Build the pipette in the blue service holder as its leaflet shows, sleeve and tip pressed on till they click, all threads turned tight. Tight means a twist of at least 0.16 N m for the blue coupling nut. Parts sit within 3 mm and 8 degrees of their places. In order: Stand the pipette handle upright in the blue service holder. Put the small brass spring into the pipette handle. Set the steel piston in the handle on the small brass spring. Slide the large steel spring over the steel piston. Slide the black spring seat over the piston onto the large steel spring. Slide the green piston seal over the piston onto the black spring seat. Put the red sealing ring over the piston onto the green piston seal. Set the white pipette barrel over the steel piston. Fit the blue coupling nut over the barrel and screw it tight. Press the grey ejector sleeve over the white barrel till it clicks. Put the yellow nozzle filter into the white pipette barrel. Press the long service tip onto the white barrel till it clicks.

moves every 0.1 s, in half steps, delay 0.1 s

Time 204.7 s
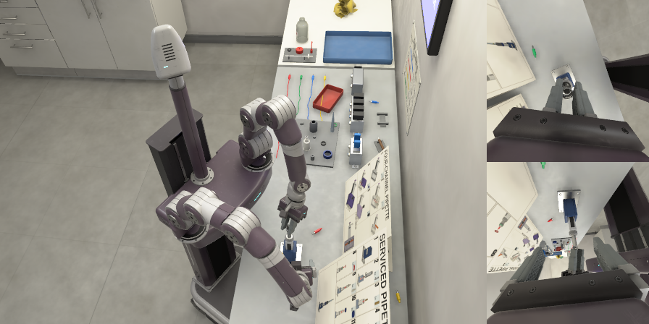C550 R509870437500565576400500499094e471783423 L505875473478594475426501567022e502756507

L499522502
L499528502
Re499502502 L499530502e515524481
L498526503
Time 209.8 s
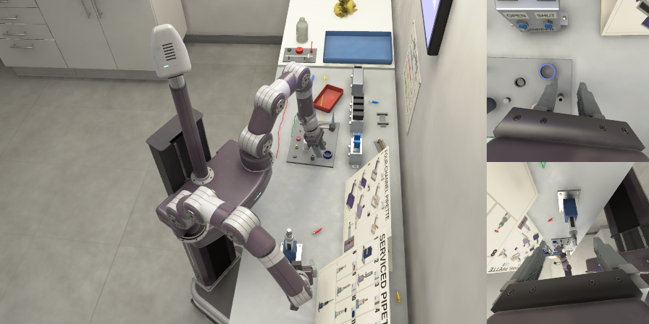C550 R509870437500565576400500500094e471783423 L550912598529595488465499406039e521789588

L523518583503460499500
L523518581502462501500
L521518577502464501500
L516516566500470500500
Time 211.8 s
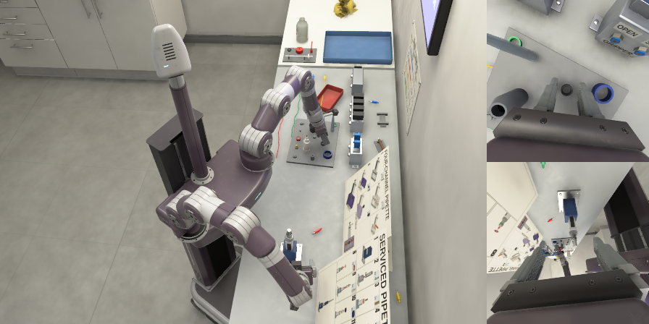C550 R509870437500565576400500499094e471783423 L559922625531595502506500400039e524803600

L497496498
hold
hold
L497512498
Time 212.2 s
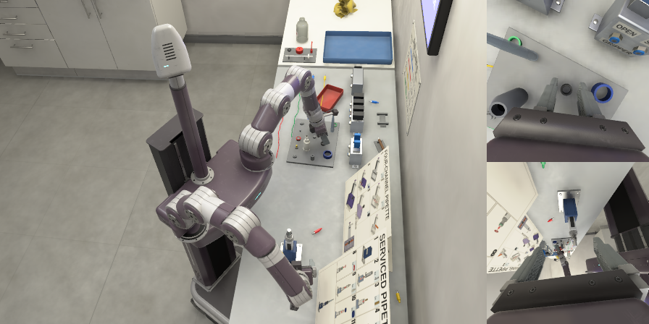C550 R509870437500565576400500499094e471783423 L559921625531595502506500400039e524803600

L497522498
L498524499
L500518500
L498510499
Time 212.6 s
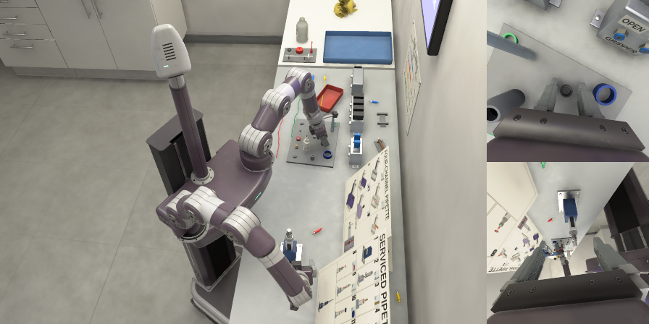C550 R509870437500565576400500499094e471783423 L558925624530595502506500400039e524806600

hold
hold
L498498499500500500482
hold
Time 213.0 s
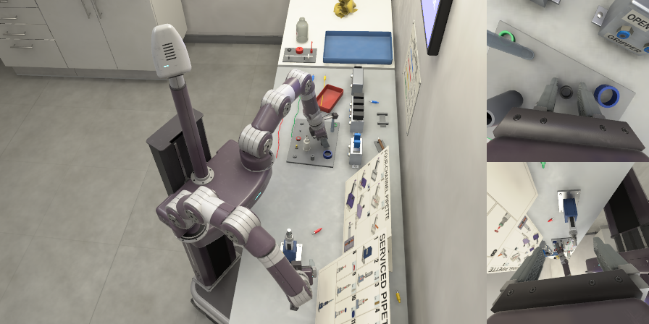C550 R509870437500565576400500499094e471783423 L558927624531595502506500400039e524808600

hold
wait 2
L496498499500500500496
hold
hold
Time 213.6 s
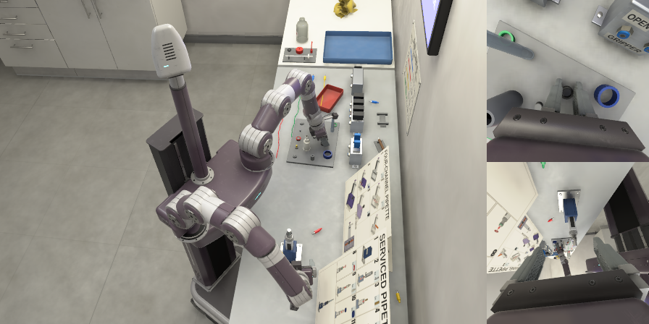C550 R509870437500565576400500499094e471783423 L558927624530595502506500400024e524808600

L498498499
L498492499
L498464499500504500500
L496434492500508500500
L492428466500520500500
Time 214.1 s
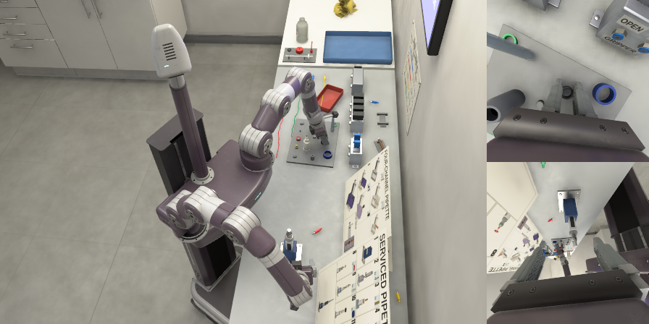C550 R509870437499565576400500499094e471783423 L559922624530595502504500400024e524805600

L484442434498532499500
L480458414498540499500
L479470406498540499500
L478474403500540500500
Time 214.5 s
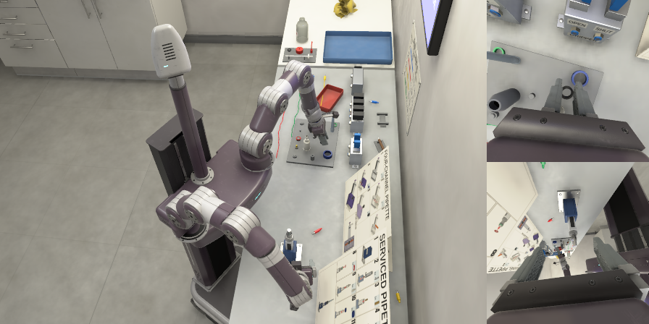C550 R509870437500565576400500499094e471783423 L556911611530595495482501402024e523793595

L478474403499542502500
L477472402497542501500
L477474402497540501500
L477474402498540499500
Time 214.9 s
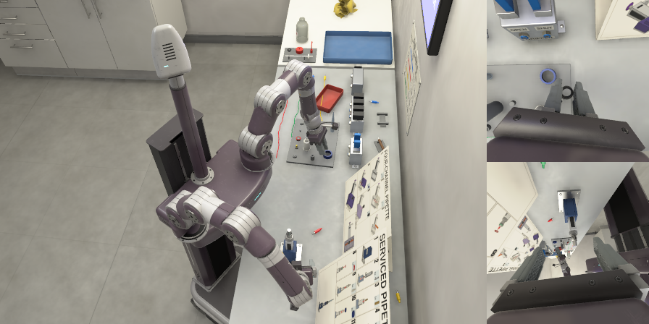C550 R509870437499565576400500499094e471783423 L552906592527595487455500411024e522785586

L476474404498540499500
L476472404498540499500
L476472404497542501500
L473472404497542501500
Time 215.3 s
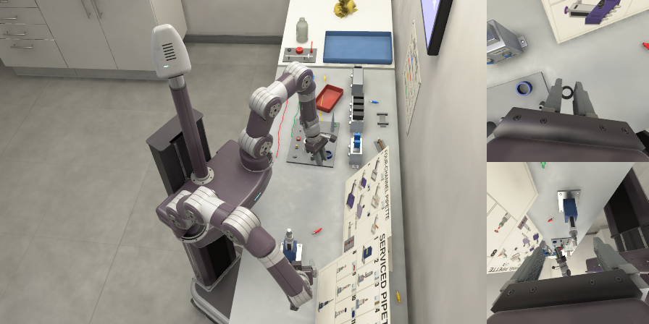C550 R509870437499565576400500499094e471783423 L548901572523595480432501427024e522779575

L470474405498542499500
L469474407500540500500
L466472407500540500500
L465472409497540501500
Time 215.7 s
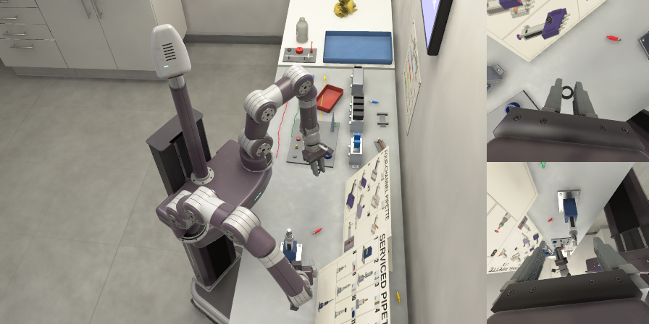C550 R509870437499565576400500499094e471783423 L542896553516595475414501449024e521773563

L465474409497542501500
L462474409497542501500
L461474411497540501500
L459474414497540501500
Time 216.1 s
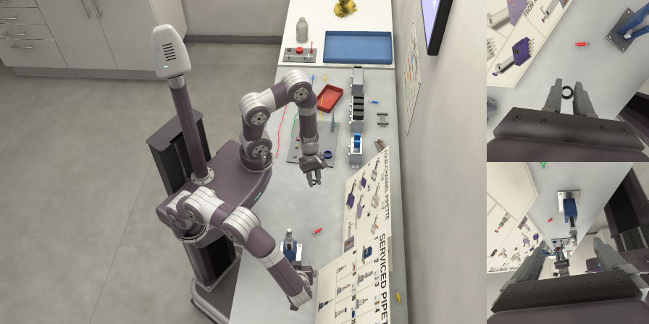C550 R509870437499565576400500499094e471783423 L536890534508595471403500475024e519768550

L456474415498540499500
L454472414498540499500
L454472414497540501500
L455472417497542501500
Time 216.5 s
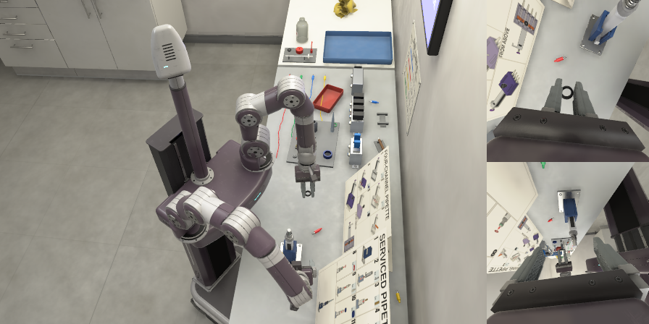C550 R509870437500565576400500499094e471783423 L527885517500596470400501503024e514763537

L455474419497540501500
L454472418497540501500
L454472418497540501500
L455472417497542501500
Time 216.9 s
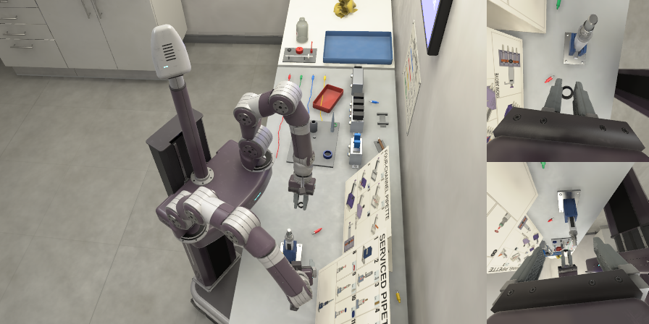C550 R509870437500565576400500499094e471783423 L518880499492595471405501531024e509758525

L455472417499540502500
L456472422499538502500
L460474430499536502500
L466480439497530501500
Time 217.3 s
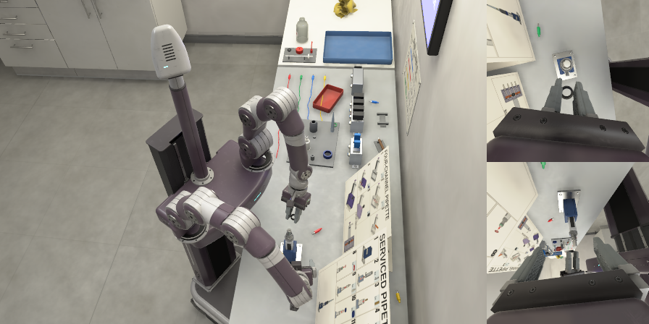C550 R509870437500565576400500499094e471783423 L509875483484596475417501556024e504754514

L473486450497524501500
L480494465497514501500
L487500477499506502500
L493504488
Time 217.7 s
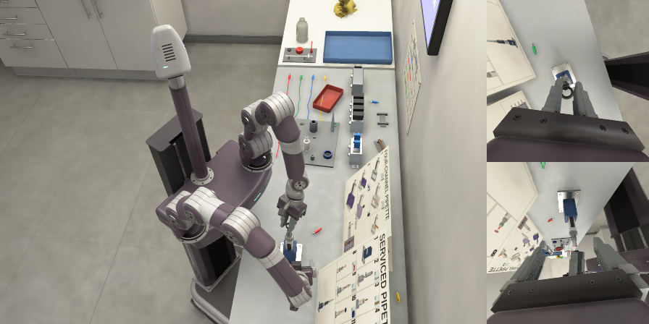C550 R509870437500565576400500499094e471783424 L505873473480595477426501567024e501753508

L498504496
L499504502
L499504502
hold
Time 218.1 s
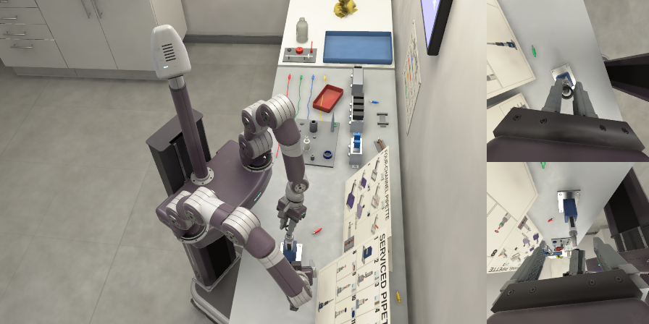C550 R509870437500565576400500499094e471783423 L504874472480595477426500567024e502754507

hold
L499500502
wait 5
L499500504
hold
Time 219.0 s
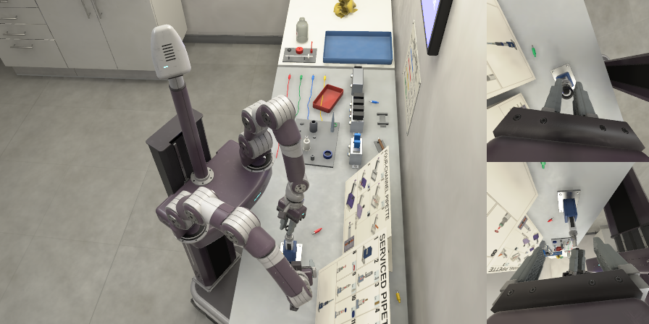C550 R509870437500565576400500499094e471783423 L504874472480595477426501567024e502755506

hold
hold
L499502502
L501504503498500499500
L501504503
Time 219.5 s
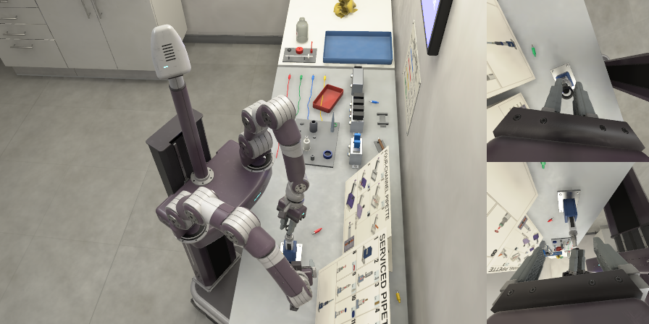C550 R509870437500565576400500499094e471783423 L504875473480595477426500567024e502755506

L499504502
L499506502
L499508502
L499510502
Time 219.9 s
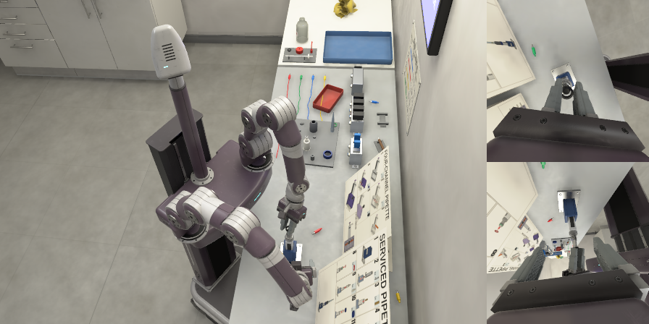C550 R509870437500565576400500499094e471783423 L505876473480595476426501567024e503756506

L499512502
L499516502
L499520502
L498518503
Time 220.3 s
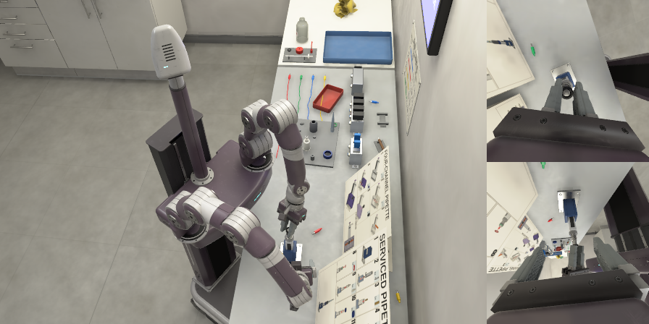C550 R509870437500565576400500499094e471783423 L505879473480595476426501567024e504758504

L499514502
hold
L499502502
hold
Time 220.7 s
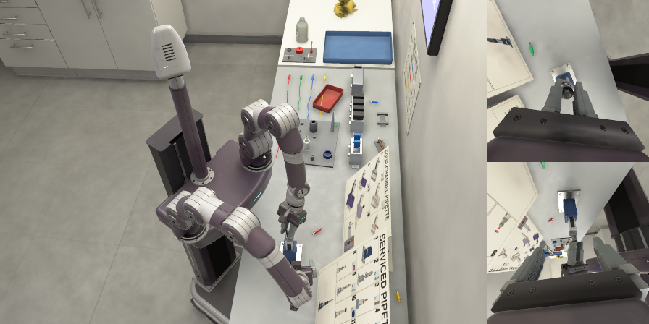C550 R509870437500565576400500499094e471783423 L505882473480595476426501567024e504761503

hold
hold
L499500502500500500511
hold
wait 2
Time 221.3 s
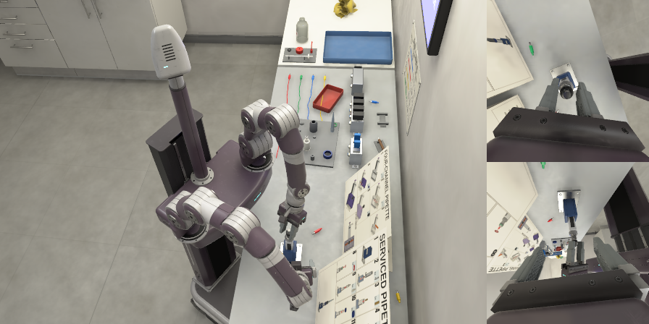C550 R509870437500565576400500499094e471783423 L505882473480595477426501567035e505761503

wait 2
L519484525499498502500
L540472551499494502500
L556472571497486501500
L563480581497478501500
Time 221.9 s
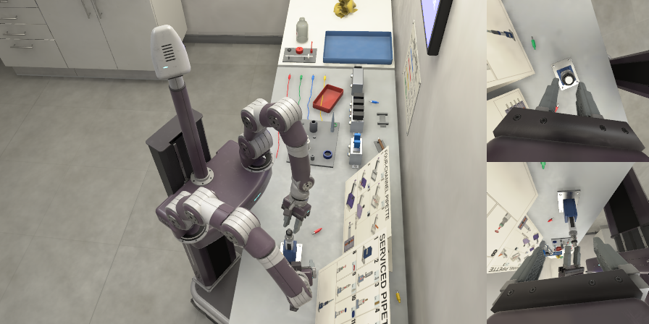C550 R509870437500565576400500499094e471783423 L510879479480595475424501565035e507759507

L564494584496470502500
L558506582498466503495
L553516586498464503500
L545518591496462502500
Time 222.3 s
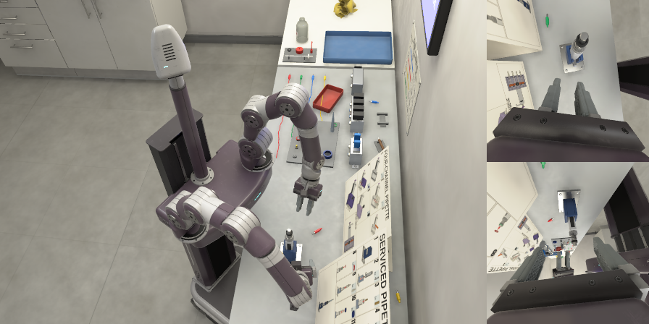C550 R509870437500565576400500500094e471783423 L523878496484593468412501547030e514757521

L538520598494462501500
L533518604497464501500
L528518606497466501500
L527518607497468501500
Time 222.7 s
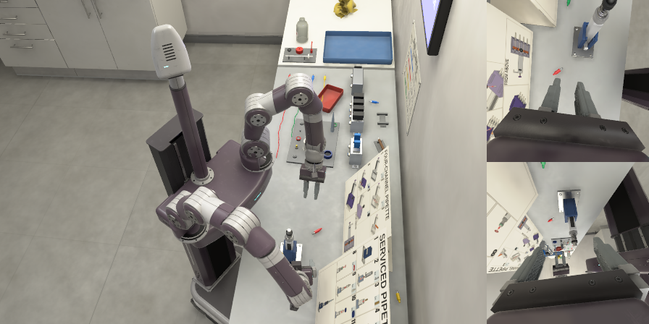C550 R509870437500565576400500500094e471783423 L531882517491592461403501523030e520761537

L521518608497468501500
L520518610497468501500
L518516609497470501500
L518516609498472499500
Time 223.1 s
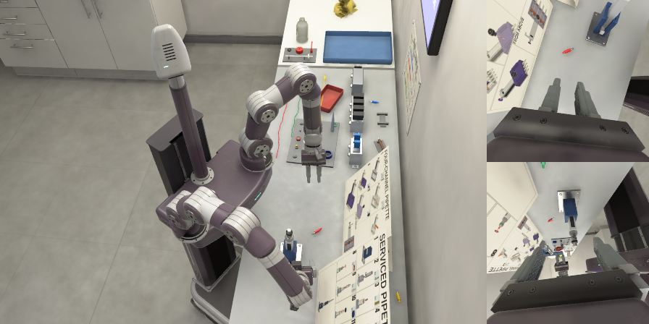C550 R509870437500565576400500499094e471783423 L536886539500590456400500501030e523766556

L517516610498470499500
L516518609497470501500
L517518610497470501500
L517518610498468499500
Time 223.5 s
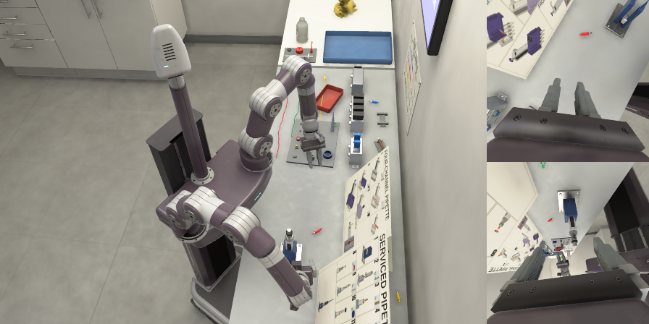C550 R509870437500565576400500499094e471783423 L539890561509588454402500480030e521771574

L518518613498466499500
L519518612498466499500
L520518613498466499500
L522520611501464498500
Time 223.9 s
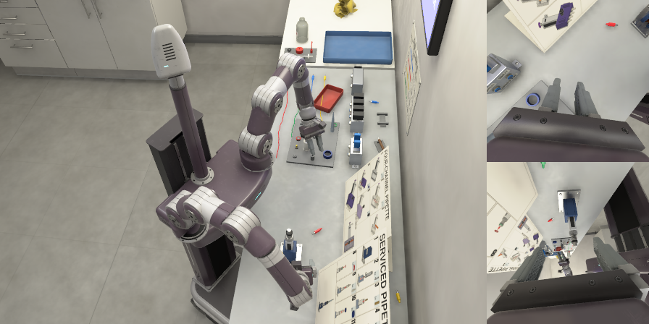C550 R509870437500565576400500499094e471783423 L544894584520587455409499457030e517778588

L523520612501462498500
L523520609501462498500
L523520609501462498500
L524520608501460498500
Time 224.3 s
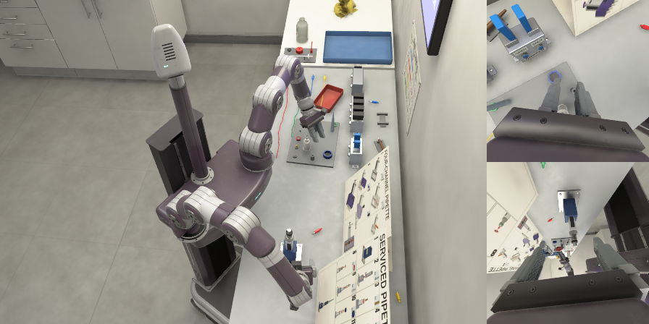C550 R509870437500565576400500499094e471783423 L548898607531587462423499436030e513787598

L523520605501460498500
L524520601503460499500
L524520596503460499500
L526518594503460499500
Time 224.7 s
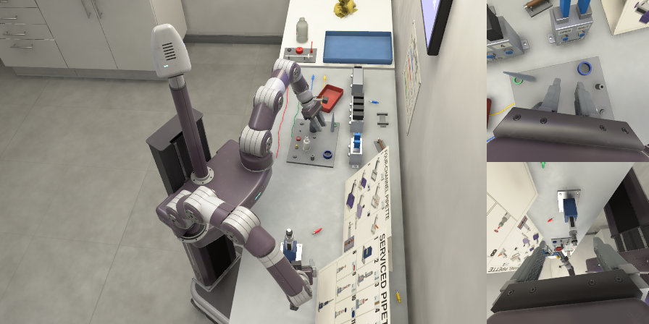C550 R509870437500565576400500499094e471783423 L553903628541587472444499417030e511797605

L524518596503460499500
L524518596501460498500
L527518596501460498500
L529514589501462496500
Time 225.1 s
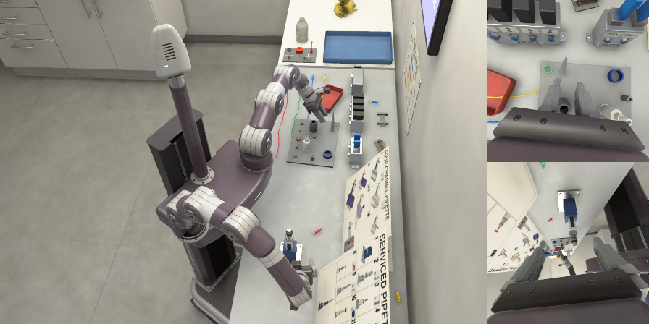C550 R509870437500565576400500499094e471783423 L559907647547587484469499405030e511808609

L534504564499470490500
L536494532500482483500
L539488502501494484500
L537490484501502488500
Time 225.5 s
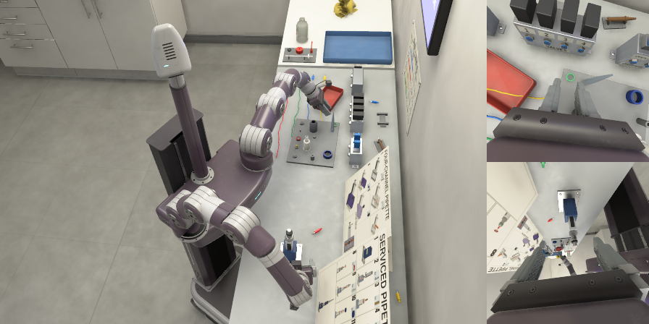C550 R509870437500565576400500499094e471783423 L566908658556583491486499401030e511819611

L529494481500504493500
L521498487
L511498495
hold
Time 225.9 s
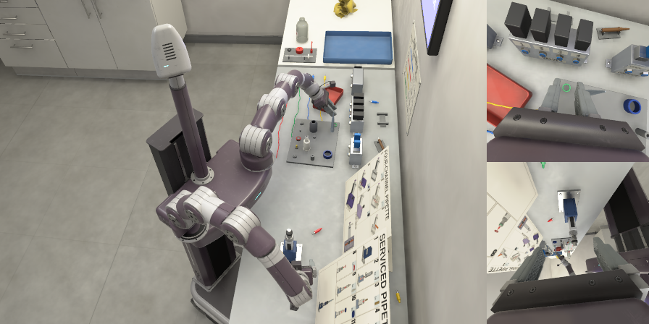C550 R509870437500565576400500499094e471783423 L572907655559580490484500401030e513820610

hold
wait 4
L498498496
hold
hold
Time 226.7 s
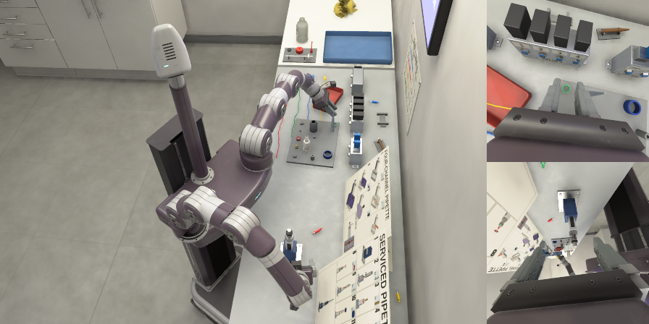C550 R509870437500565576400500499094e471783423 L572907655559580490484500401030e513820610

L498496499
hold
R498500499 L498498499
R498510499e503508499 L498508499e499512502
R498526499e505520496 L498524499e499528502
R498526499e504522498 L498526499e498530503
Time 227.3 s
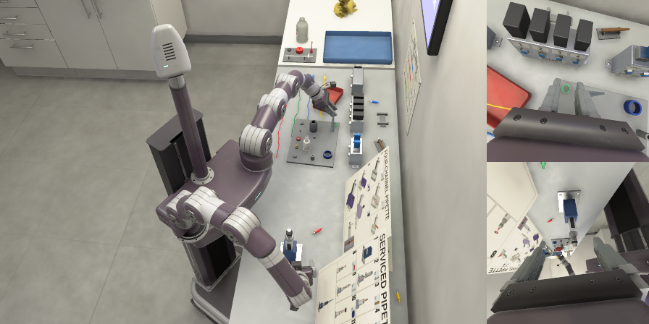C550 R509871437500565576400500499094e471784423 L572908655559580490484500401030e514820610

R498518499e500518500 L498516499e500522500
R497516501e499518502 L497514501e501518503
R496518499e500520500 L496516499e500522500
R498518499e500518500 L497518498e500522500
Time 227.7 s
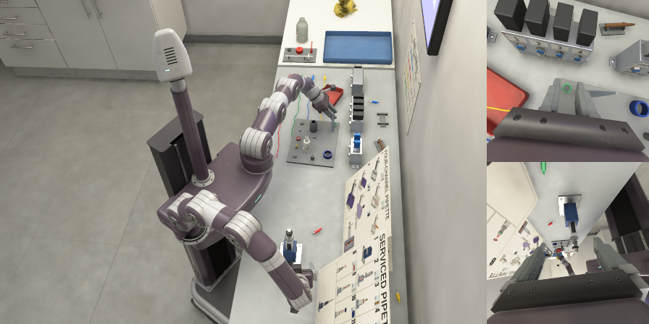C550 R509876437500565576400500499094e471788423 L572913655559580490484500401030e514825610

R498516499e500518500 L498514499e500520500
R498518499e500518500 L499516497e500522500
R498516499e500518500 L498514499e500520500
R498516499e500518500 L498516499e500520500
